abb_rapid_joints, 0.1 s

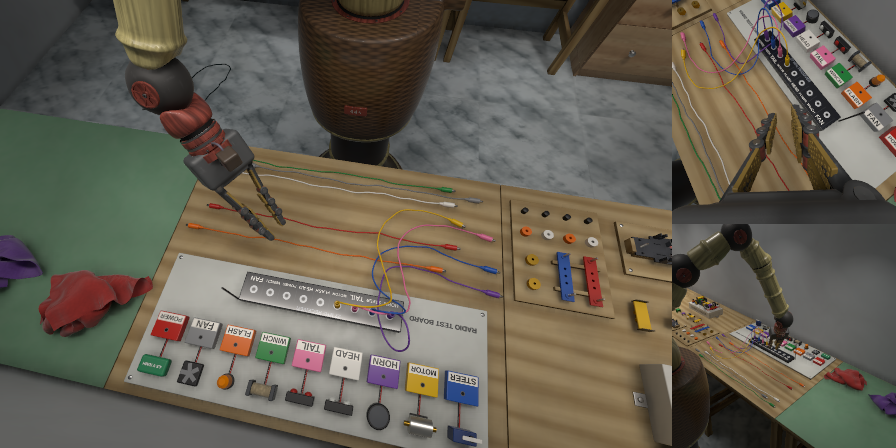R joints 26 35 12 108 62 39 41, 594 -108 145, 29 47 -83, 85 -53 0, 24. Torso joints 285. Base. Camera 817 70 680, -41 -9 -91, -18 98 -1
MoveAbsJ [26.4,35.5,12.2,107.8,62.1,38.5,41.1], vmax, fine, tool0;
g_MoveTo 23.8;
Set_torso [284.6];
Set_base [0.0,0.0,0.0];

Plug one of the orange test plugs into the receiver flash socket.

MoveAbsJ [27.2,39.6,7.6,102.4,37.7,39.1,52.8], vmax, fine, tool0;
Set_base [0.0,-0.1,0.0];
